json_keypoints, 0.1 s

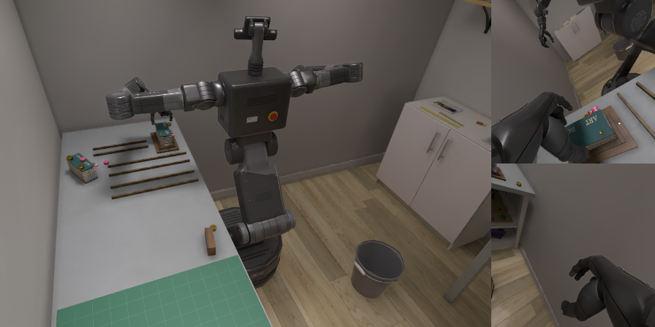R 344 -339 966, 0 0 -100, 88 48 0, 49, tips 15 17 124, 24 81 126, 6 81 125, -10 40 66, -22 39 59. L 307 357 960, -4 0 -100, -8 100 0, 52, tips 15 -1 124, 15 -93 125, 6 -44 74, -9 -40 66, -21 -39 60. Base. Camera -1174 583 1811, 71 -35 -61, -40 -92 6
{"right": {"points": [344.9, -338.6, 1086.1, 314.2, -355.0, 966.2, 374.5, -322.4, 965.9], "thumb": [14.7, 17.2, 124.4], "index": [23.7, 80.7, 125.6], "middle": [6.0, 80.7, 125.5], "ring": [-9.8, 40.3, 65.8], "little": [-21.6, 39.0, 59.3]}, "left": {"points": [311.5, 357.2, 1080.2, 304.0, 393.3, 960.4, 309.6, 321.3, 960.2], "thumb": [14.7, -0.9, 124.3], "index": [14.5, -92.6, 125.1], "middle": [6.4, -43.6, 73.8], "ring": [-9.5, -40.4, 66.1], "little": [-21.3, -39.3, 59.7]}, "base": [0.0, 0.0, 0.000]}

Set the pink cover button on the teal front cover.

{"right": {"points": [361.0, -309.0, 1086.8, 335.8, -314.3, 966.9, 385.3, -303.4, 966.7], "thumb": [14.7, 25.2, 124.4], "index": [23.7, 68.7, 125.6], "middle": [6.0, 68.7, 125.5], "ring": [-9.9, 40.1, 65.3], "little": [-21.4, 39.0, 59.5]}, "left": {"points": [316.4, 364.2, 1086.8, 303.6, 398.6, 967.0, 322.3, 328.6, 966.8], "thumb": [15.0, -0.4, 124.4], "index": [14.6, -92.6, 125.1], "middle": [6.4, -43.6, 73.9], "ring": [-9.5, -40.4, 66.2], "little": [-21.1, -39.3, 59.8]}, "base": [-0.1, 0.0, 0.000]}
